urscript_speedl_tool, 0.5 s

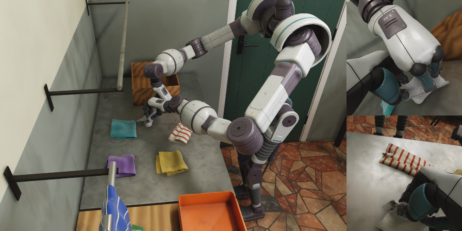R -87 1020 1425, -35 91 22, 77 41 -49, 4, tips 22 38 154, 28 63 155, 6 63 155. L -133 1019 1356, -36 91 22, 77 42 -48, 5, tips 17 -42 153, 31 -67 155, 5 -68 156. Base. Camera 1913, 0 60 80, 100 1 0

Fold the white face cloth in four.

speedl(in_tool([0.000, 0.067, 0.022, 0.05, 0.00, 0.00]), a=5) # right
rq_move(255) # right
set_thumb([0.000, 0.000, 0.000]) # right
set_index([0.000, 0.000, 0.000]) # right
set_middle([0.000, 0.000, 0.000]) # right
speedl(in_tool([0.001, 0.069, 0.024, 0.07, 0.00, 0.01]), a=5) # left
rq_move(255) # left
set_thumb([0.000, 0.000, 0.000]) # left
set_index([0.000, 0.000, 0.000]) # left
set_middle([0.000, 0.000, 0.000]) # left
set_base([0.000, 0.000, 0.000])
